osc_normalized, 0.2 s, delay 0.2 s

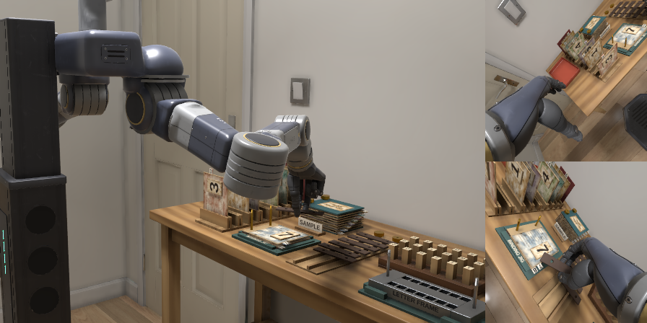R 441 -242 106, 2 1 -100, 86 50 2, 17, tips 15 30 124, 24 62 125, 6 63 125, -10 41 57, -22 41 52. L 307 276 259, -12 0 -99, -96 24 12, 96, tips 15 12 123, 21 -106 124, 4 -106 125, -13 -107 122, -28 -104 102. Base. Camera -396 -1170 443, 57 80 -18, 81 -58 2

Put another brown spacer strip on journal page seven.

[0.015, 0.205, 0.001, 0.002, 0.006, 0.332, 0.95, 0.000, 0.000, 0.000, 0.000, 0.000, 0.000, 0.000, 0.000, 0.000, 0.000, 0.000, 0.000, 0.000, 0.000, 0.000, 0.000, 0.000, 0.000, 0.000, 0.000, 0.000, -1.00, 0.000, 0.000, 0.000, 0.000, 0.000, 0.000, 0.000, 0.000, 0.000, 0.000, 0.000, 0.000, 0.000, 0.000, 0.000, 0.000, 0.000, 0.000]
